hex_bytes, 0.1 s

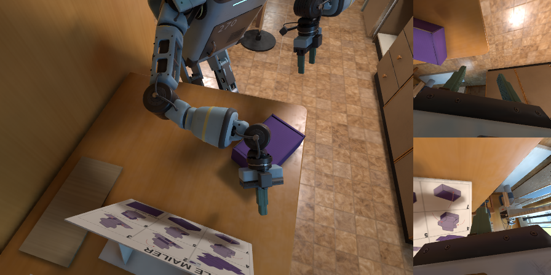R 161 655 209, 9 64 -77, 99 3 14, 0. L 384 574 735, 25 94 -24, 68 0 73, 70. Base. Camera 1544, 1 82 57, 100 -1 0

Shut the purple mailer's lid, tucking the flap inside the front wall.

7F27D3914800800800FFF8008008008008008005C7800800800
